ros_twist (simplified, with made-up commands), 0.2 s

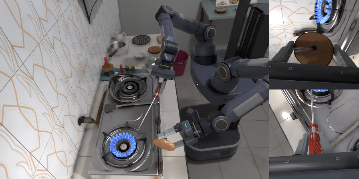R 465 259 240, 37 52 -77, 81 -58 0, 25. L 485 546 227, 94 6 -35, -35 1 -94, 92. Base. Camera 569 955 932, 1 -73 -69, -99 8 -11

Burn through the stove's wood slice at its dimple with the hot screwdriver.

right_twist: {linear: {x: 0.116, y: 0.008, z: -0.101}, angular: {x: -0.03, y: 0.03, z: -0.03}}
right_gripper: {position: 0.000}
left_twist: {linear: {x: 0.000, y: 0.000, z: 0.000}, angular: {x: 0.00, y: 0.00, z: 0.00}}
left_gripper: {position: 0.082}
cmd_vel: {linear: {x: 0.000, y: 0.000}, angular: {z: 0.00}}
